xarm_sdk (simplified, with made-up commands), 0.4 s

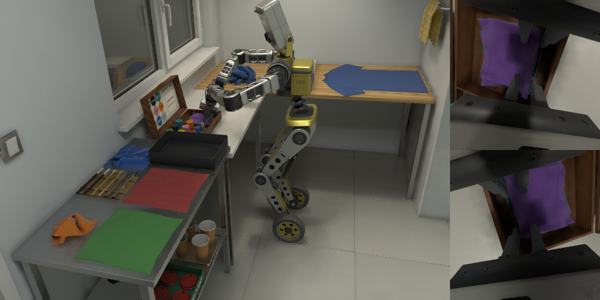R 452 115 50, 30 17 -94, 95 0 30, 22. L 451 195 50, 30 -17 -94, -95 0 -30, 22. Base. Camera -233 2149 959, 25 -84 -48, -96 -26 -5
right.set_servo_cartesian([451.8, 114.9, 49.5, 162.0, -9.4, 93.1])
right.set_gripper_position(172)
left.set_servo_cartesian([450.6, 195.0, 49.5, -162.2, -9.5, -92.9])
left.set_gripper_position(168)
base.move(0.0, 0.0, 0.0)

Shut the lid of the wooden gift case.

right.set_servo_cartesian([447.2, 114.9, 61.1, 168.7, -9.8, 91.9])
left.set_servo_cartesian([446.1, 195.3, 61.9, -168.8, -9.8, -91.8])
base.move(0.1, 0.0, 0.0)
